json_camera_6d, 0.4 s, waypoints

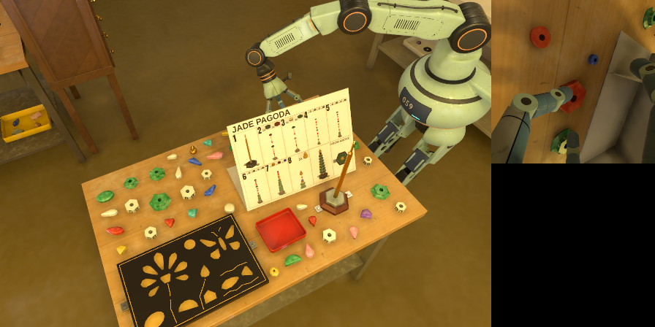R 159 -194 1376, 47 80 39, 9 39 -92, 88, tips 0 -10 146, 66 39 147, -61 35 146. Base. Camera 1029, -2 -61 -79
{"arm": {"position": [0.159, -0.194, 1.376], "rotation": [0.880, -0.463, -0.107, 0.094, 0.390, -0.916], "gripper": 0.088, "thumb": [0.000, -0.010, 0.146], "index": [0.066, 0.039, 0.147], "middle": [-0.061, 0.035, 0.146]}, "base": [0.000, 0.000, 0.000]}

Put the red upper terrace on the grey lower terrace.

{"arm": {"position": [0.181, -0.158, 1.387], "rotation": [0.882, -0.458, -0.110, 0.089, 0.391, -0.916], "gripper": 0.088, "thumb": [0.000, -0.009, 0.147], "index": [0.067, 0.039, 0.147], "middle": [-0.061, 0.035, 0.146]}, "base": [0.000, 0.000, 0.000]}
